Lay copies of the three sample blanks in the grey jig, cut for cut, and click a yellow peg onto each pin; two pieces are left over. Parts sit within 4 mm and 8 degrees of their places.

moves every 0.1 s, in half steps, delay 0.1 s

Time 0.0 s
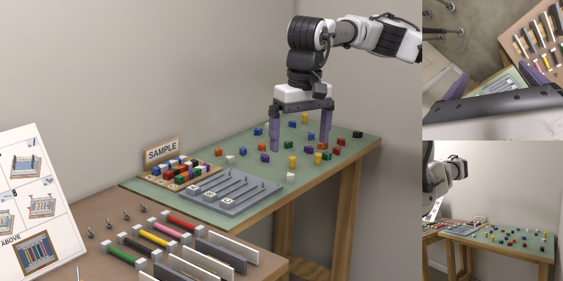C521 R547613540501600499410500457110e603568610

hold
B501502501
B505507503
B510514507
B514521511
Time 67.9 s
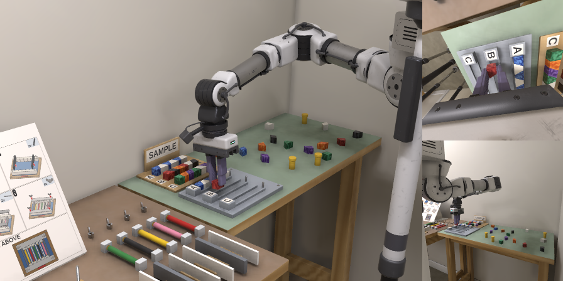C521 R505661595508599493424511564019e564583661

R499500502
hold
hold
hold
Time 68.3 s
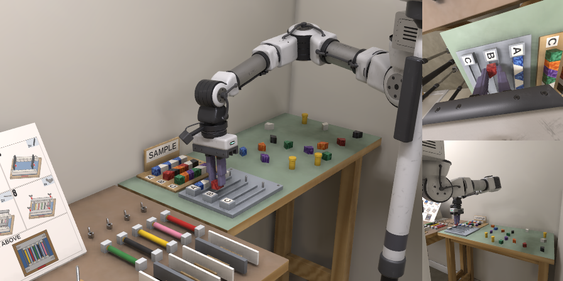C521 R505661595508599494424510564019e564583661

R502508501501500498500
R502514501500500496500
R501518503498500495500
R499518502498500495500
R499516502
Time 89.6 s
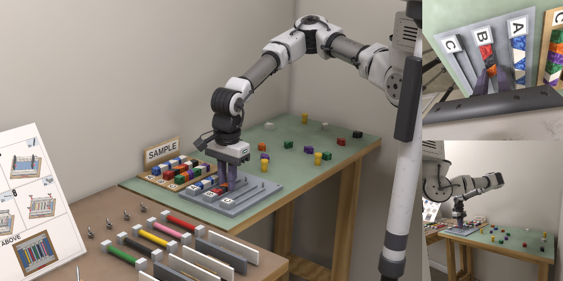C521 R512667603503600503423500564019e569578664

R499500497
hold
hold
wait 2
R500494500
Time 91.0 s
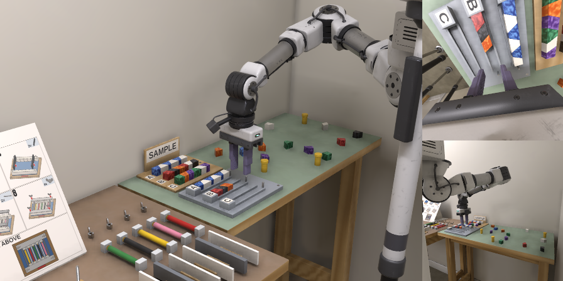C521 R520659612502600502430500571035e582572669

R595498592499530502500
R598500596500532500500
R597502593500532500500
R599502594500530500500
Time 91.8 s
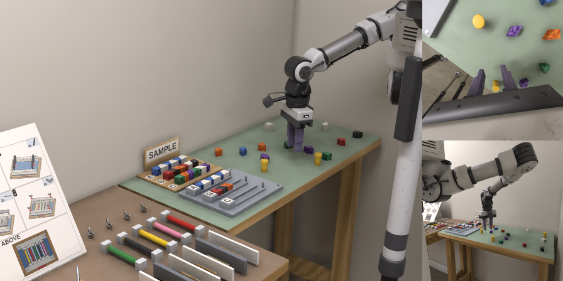C521 R563659654500600501470499595035e641565672

R596500595500532500500
R596502595500532500500
R596502595500530500500
R595506592500530500500
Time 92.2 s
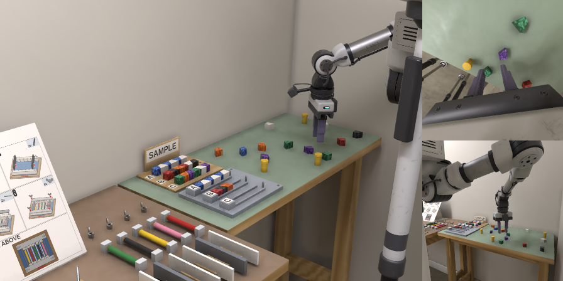C521 R583659674500600500493500600035e663563662

R592508590500528500500
R580512579500524500500
R563514563501520498500
R543512542501514498500
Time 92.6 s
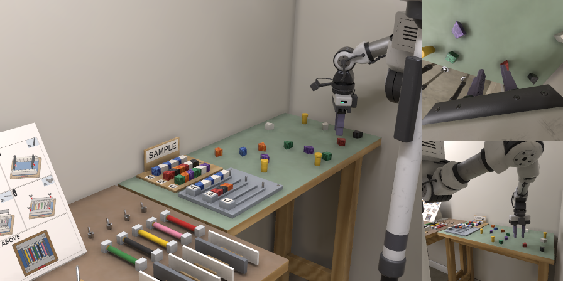C521 R600660690499600500510500599035e675565654

R525510525500508500500
R510506510
hold
R498502499
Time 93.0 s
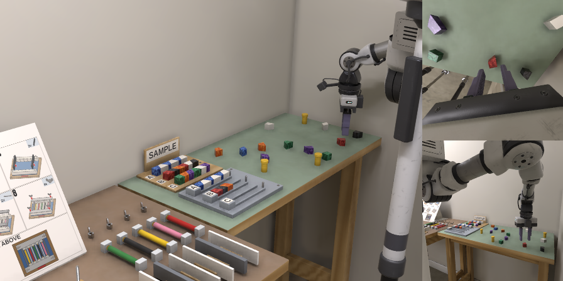C521 R606662696500600499517501599035e677567653

hold
hold
R500500500
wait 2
R500510500
R500522500
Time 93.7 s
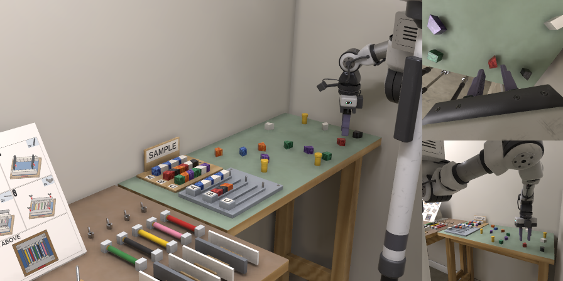C521 R606663696500600500517500599035e677567653

R498532499500502500500
R498534499501502498479
R499524502
R500514500
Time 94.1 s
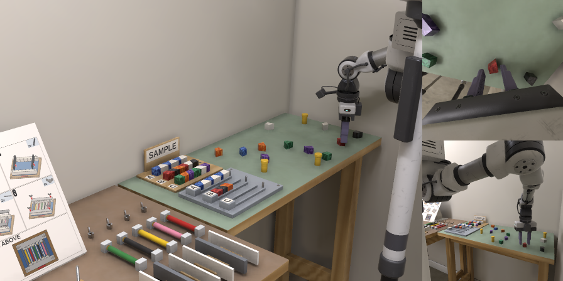C521 R606669696500600500518500598035e676570655

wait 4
R500500500500500500494
hold
hold
R500490500
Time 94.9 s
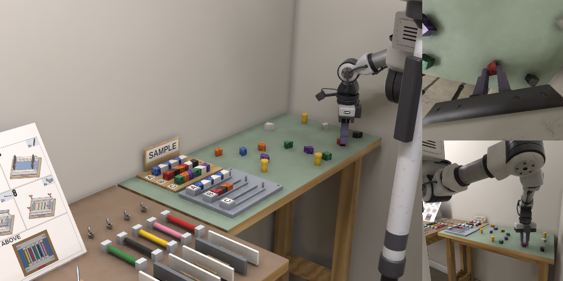C521 R606670696500600500518500598019e676571655

R500480500
R497468498500498500500
R491460491
R477456476500492500500
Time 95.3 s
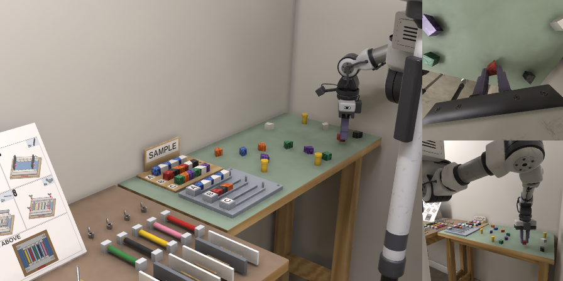C521 R605665696500600500517500599019e676569654

R461458460498486499500e490480501
R439470441497480498500
R424484428497474498500
R412494416498470499500e461518538
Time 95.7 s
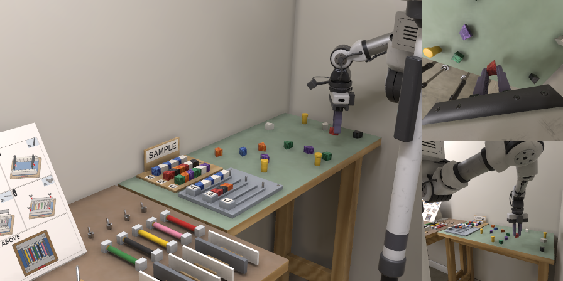C521 R595658686501600499506501600019e673564654

R408498410498470499500e454534545
R408500410497470498500e435526551
R408500410497470498500
R408500410496470500500
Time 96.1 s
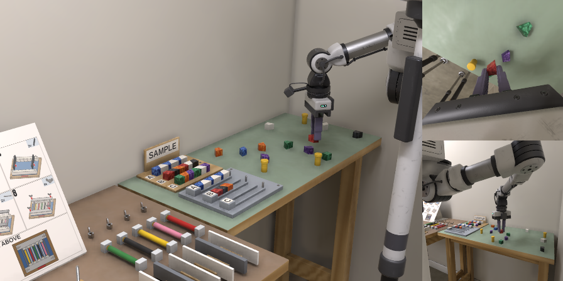C521 R576657667503600498483502599019e662568664

R408500410496468500500
R408500410496468500500
R408500410496470500500
R408500410496470500500
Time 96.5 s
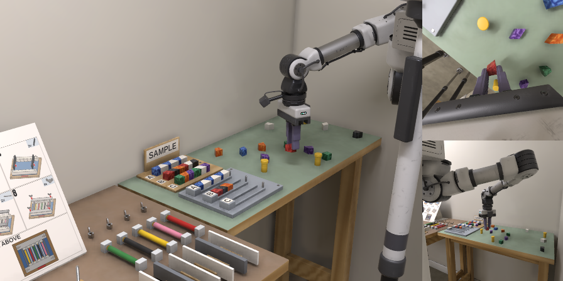C521 R557657648505600497461505592019e640570673

R408500410496470500500
R408500410496470500500
R407500412496470500500
R410504411497470501500
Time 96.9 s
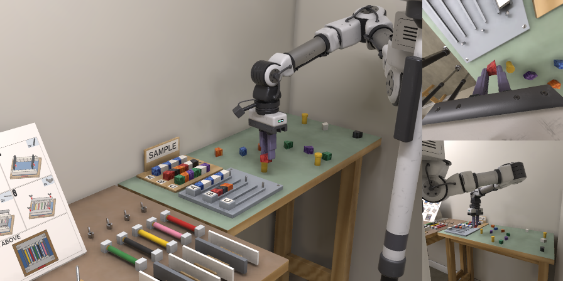C521 R538657629506600495442508581019e612573677

R413508415497470501500
R425510426497474501500
R439512441497480501500
R460512461497486501500
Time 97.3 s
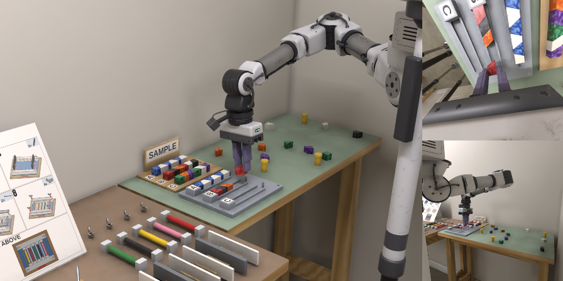C521 R521659612508599494427510568019e586577672

R478508478497492501500
R491506491
hold
hold
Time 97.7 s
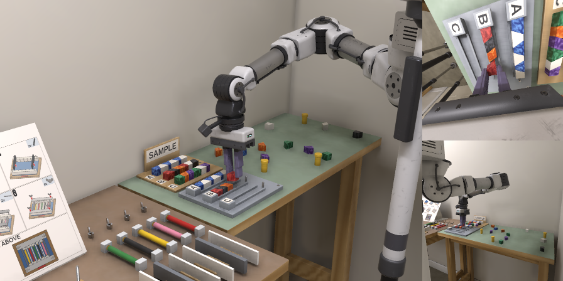C521 R516661607508599493424511564019e578580669

R499500502
hold
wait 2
R500506500501500498500
R499514502503500495500
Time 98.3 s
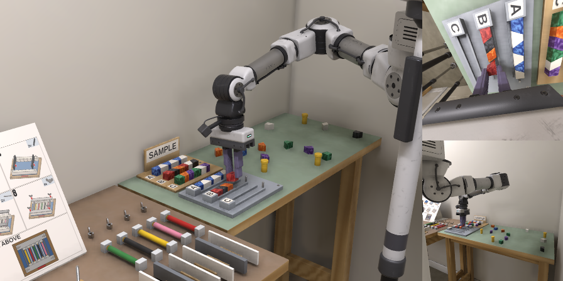C521 R516661608508599493424511564019e578580669

R499518502503500495500
R501518503500500496500
R500516500
R497512501
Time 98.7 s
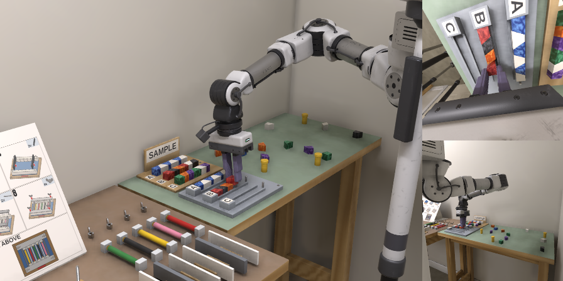C521 R516664608511599494424512564019e576582668

R495508502
R494504503503500502500
R494504499509500509500
R496506495512500516500
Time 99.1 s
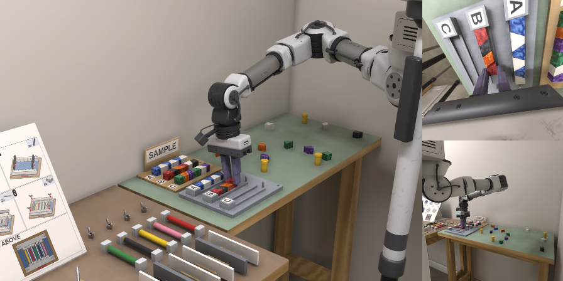C521 R515666608512599494424513564019e575583668

R498506495512500516500
R500504496509500509500
hold
hold
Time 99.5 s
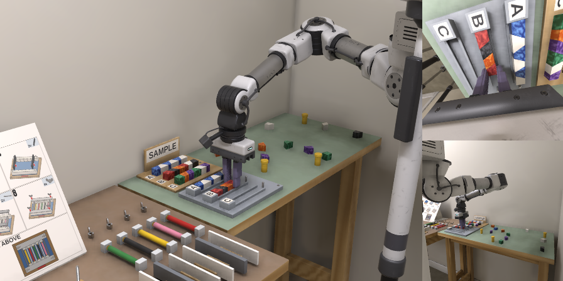C521 R515667607502600503423500564019e574580667

R501500498500500500516
hold
hold
hold
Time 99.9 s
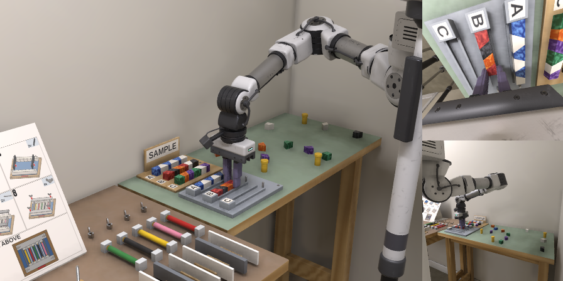C521 R515667607502600504424499565019e574580667

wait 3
R500500500
hold
hold
R500494500
R500488500
